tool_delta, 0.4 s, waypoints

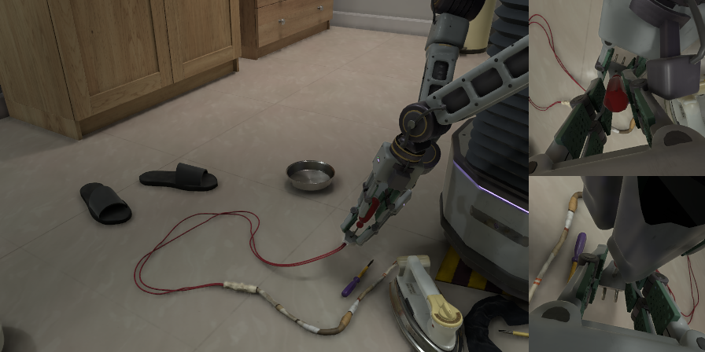R 191 652 900, -69 59 -42, -69 -37 62, 33. L 217 568 876, -31 93 20, 95 32 -2, 25. Camera 756, -1 49 87, 100 2 0

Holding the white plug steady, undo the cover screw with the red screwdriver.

R500500500500500500467 L501498501501499567475
